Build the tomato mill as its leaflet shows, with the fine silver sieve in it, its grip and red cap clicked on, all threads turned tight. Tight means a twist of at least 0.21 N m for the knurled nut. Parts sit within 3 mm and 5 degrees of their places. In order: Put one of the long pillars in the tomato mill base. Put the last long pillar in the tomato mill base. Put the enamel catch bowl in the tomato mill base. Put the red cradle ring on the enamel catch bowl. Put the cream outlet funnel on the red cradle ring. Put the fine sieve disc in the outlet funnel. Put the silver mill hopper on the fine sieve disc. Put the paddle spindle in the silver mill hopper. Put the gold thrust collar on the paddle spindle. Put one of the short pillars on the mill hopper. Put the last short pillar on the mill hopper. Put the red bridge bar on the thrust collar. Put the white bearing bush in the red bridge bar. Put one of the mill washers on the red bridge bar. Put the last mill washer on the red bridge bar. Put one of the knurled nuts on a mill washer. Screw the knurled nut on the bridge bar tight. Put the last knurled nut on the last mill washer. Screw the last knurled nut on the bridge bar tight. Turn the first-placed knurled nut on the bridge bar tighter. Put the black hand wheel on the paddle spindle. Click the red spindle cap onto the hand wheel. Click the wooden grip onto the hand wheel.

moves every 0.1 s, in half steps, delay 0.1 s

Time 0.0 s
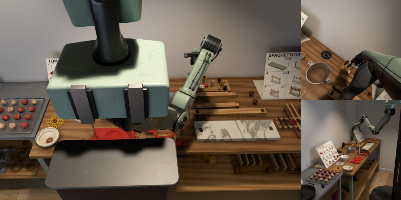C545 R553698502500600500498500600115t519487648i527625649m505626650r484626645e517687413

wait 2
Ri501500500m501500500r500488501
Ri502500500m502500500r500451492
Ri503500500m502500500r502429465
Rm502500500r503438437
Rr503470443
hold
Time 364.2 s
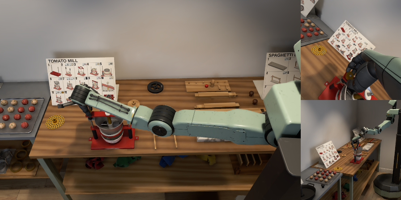C545 R416726458500600500483500599021t511533648i533572650m507575650r487551567e507679402

Rt499497499i500504499m500504499
Rt503494500i500510500m501509499r500498505
Rt507492500i499515500m501512499r500497507
Rt507496501i498509501m501507500r500498509
Rt505499501m500502501r500499507
Rt503501501r500500505
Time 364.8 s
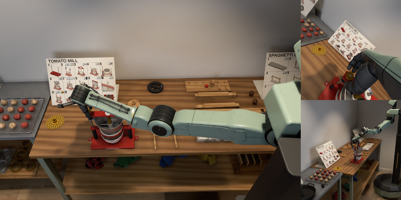C545 R416726458500600500483500599040t517527648i531586650m508586649r487548576e507679402

R500500500500496500500
R500500500500486500500m500499500
R503500499500474500500r500500501
R502500501500460500500
R502500501499448502500
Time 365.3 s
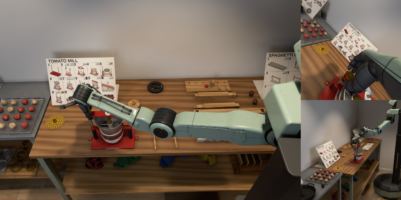C545 R416726458500600500468500595038t519527649i531585650m508585650r487548579e510688403

R502500501499444502500
R500500500498438499500
R500500500498430499500
R502500501499428502500
R502500501499428502500
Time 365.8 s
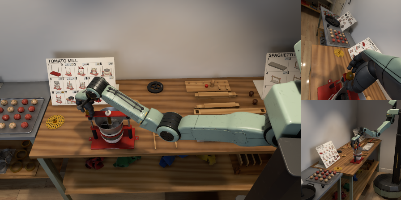C545 R416726458501600500424500565038t519527649i531585650m508585650r487548580e516696409

R500498500497430501500
R500498500497432501500
R502500501497444501500
R502500501497458501500
R502500501497464501500
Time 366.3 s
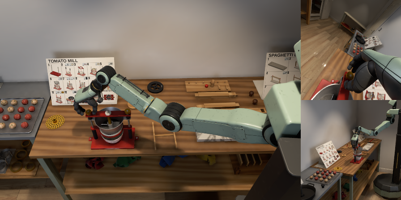C545 R416726458500600501400500504038t519528649i531585650m508585650r487548580e519690420

R501500498500464500500
R500500500500464500500
R499500502498472499500
R502500501498486499500
hold
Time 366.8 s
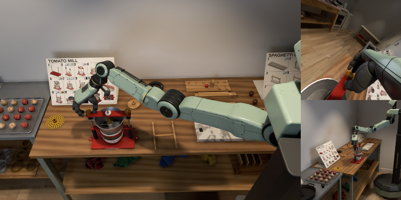C545 R416726458500600500404500473038t519528649i531585650m508585650r487548580e517676425

hold
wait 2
Rt500503500i500497500m500497500
Rt500506500i500495500m500494500
hold
Rt500505500i500495500m500494500
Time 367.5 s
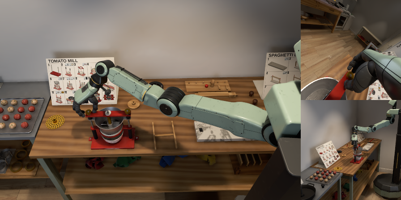C545 R416726457500600500404500473031t519531649i531582650m508581650r487548580e517677425

Rt500505500i500495500m500494500
Rt500505500i500495500m500494500
R500500500t500500499i500495500m500499499
Rt500500499i500495500
Ri500495500
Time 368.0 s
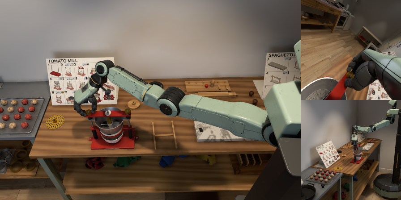C545 R416726457500600500404500473023t519534649i531575650m508577651r487548580e517677425

Ri500499500
Rt501512497i499496498m500494498r500500499
Rt503526493i498490496m499488496r500500496
Rt504537486i497483493m499482492
Rr500500496
R498498499500506500500i497483493m500482492r500500497
